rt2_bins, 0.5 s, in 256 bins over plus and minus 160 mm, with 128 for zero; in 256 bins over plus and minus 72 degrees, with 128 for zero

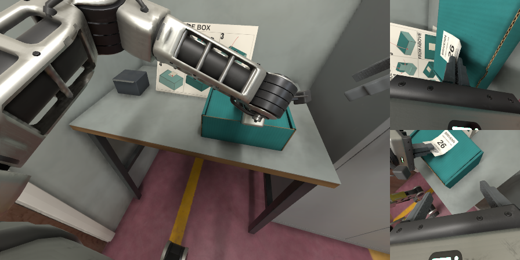R 504 -224 1056, 25 52 -82, 90 -44 0, 100. L 522 -22 949, 79 5 -62, -62 -3 -79, 3. Base. Head 17 45. Camera 118 24 1214, 68 21 -71, 29 -96 0

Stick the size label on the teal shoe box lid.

0 128 128 128 128 128 128 24 127 128 125 128 128 128 232 128 128 128 128 128
